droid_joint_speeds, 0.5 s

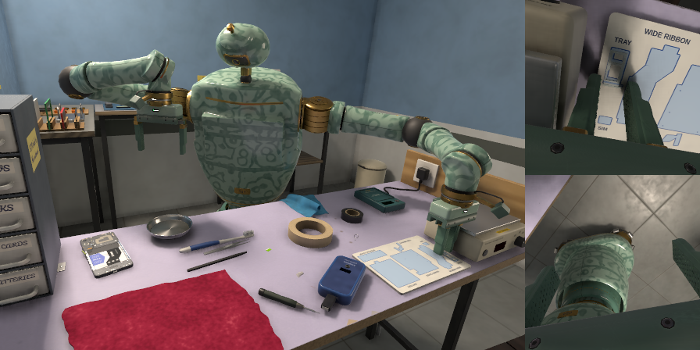R joints 128 50 -83 130 -109 122 -140, 411 -184 176, 0 -1 -100, 1 -100 1, 110. L joints 90 80 -73 84 -127 106 5, 508 559 19, 1 1 -100, 57 -82 0, 24. Torso joints 142. Base. Camera 1220 203 419, -93 -12 -34, -14 99 5

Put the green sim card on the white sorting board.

[0.00, 0.00, 0.00, 0.00, 0.00, 0.00, 0.00, 0.00, 0.35, -0.01, 0.07, 0.07, -0.32, 0.63, -0.27, 0.79, 0.000, 0.000, 0.000, 0.000]
